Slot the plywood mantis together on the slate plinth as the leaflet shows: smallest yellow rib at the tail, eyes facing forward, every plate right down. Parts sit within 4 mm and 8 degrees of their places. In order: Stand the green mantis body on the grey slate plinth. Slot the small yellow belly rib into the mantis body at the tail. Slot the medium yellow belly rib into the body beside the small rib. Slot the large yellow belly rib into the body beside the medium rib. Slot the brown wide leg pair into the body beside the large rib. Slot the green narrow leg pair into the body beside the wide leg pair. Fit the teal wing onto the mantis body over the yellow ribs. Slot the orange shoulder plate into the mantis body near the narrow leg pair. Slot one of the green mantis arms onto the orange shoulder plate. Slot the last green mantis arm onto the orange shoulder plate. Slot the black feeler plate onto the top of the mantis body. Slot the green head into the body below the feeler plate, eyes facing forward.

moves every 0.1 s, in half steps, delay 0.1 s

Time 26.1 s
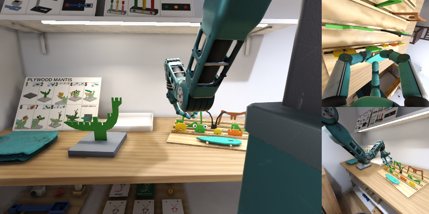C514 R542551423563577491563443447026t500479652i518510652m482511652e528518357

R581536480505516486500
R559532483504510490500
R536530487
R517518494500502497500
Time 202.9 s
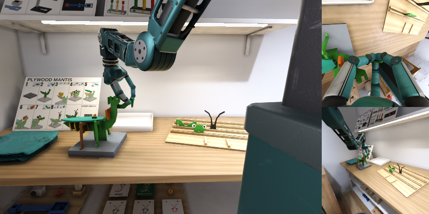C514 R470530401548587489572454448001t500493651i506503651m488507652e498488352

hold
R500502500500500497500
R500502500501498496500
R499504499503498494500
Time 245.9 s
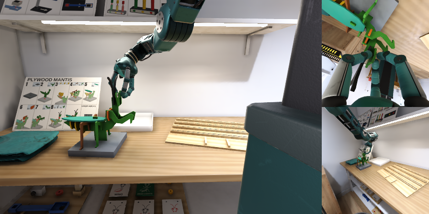C514 R464523400492587451600505493013t500481653i511506651m489506651e512468367

Ri503501501
Ri503502501
Rt500501500i502501501m498501501
hold
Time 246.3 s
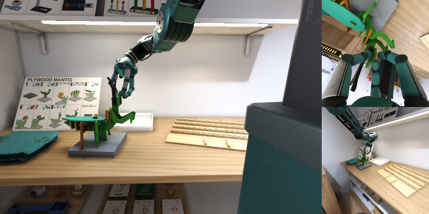C514 R464523400492587451600505493016t500482652i514508651m486508652e512468367

hold
R499494504t500498500i502501500m498501500
R500486508
R501476514
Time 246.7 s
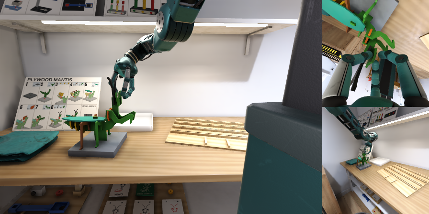C514 R463523400492587451600505493018t500482653i515509652m485509652e512468367

R499472518
R502474521
R511484518t500497500i503502501m497502501
R523502519501502501500t500492500i508504501m492504501
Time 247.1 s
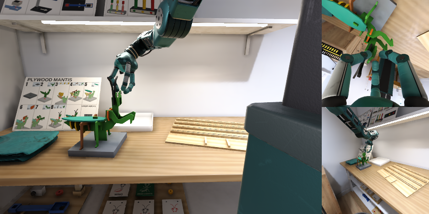C514 R464518404492587451600505493021t500481653i516509652m484509652e511464370

R533518520504506504500t500487500i512507500m488507500
R532526524509514505500
R525528526513520509500
R521528530515522511500
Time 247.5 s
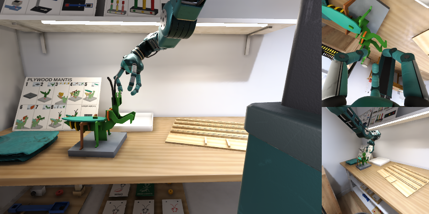C514 R469520408488588454599507488045t500469653i526515652m474515652e515466371

R521528533515522511500
R524528536512516508500
R527530533506508505500
R519520523
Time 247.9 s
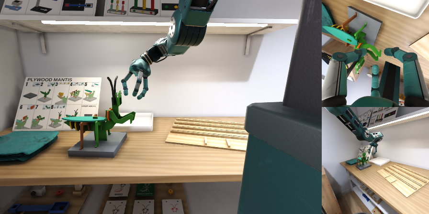C514 R473526415476590465596516475050t500467653i529517652m471517652e521471368

hold
hold
hold
hold
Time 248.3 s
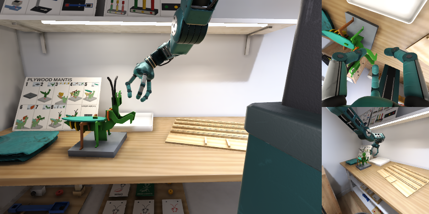C514 R476529418474590466595517474050t500467653i529517652m471517652e523469370

R500500500
hold
hold
hold
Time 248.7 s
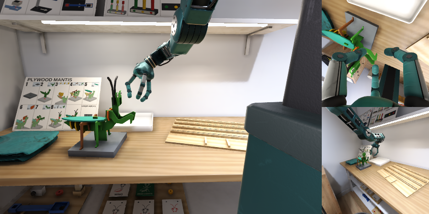C514 R476529418475590466595517475050t500467653i529517652m471517652e522469370

hold
hold
hold
hold
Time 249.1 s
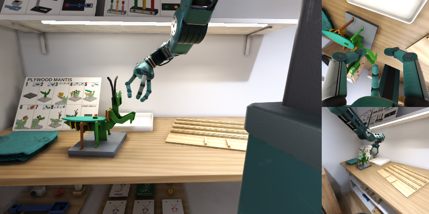C514 R476529418475590466595517475050t500467653i529517652m471517652e522469370

hold
hold
hold
hold
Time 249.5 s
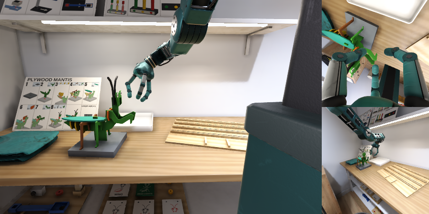C514 R476529418475590466595517475050t500467653i529517652m471517652e522469370

done
